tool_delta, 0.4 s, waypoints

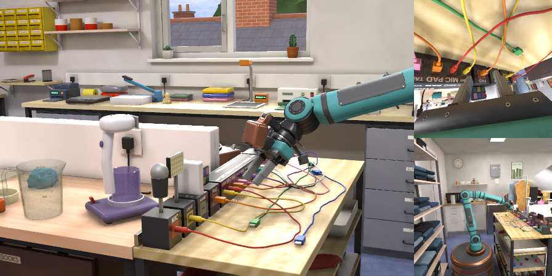R 114 383 1373, -65 71 -28, 40 1 -92, 48. Base. Camera 471, 0 19 98, 100 3 0

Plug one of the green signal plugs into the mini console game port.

R492555519457500458500 B500500500
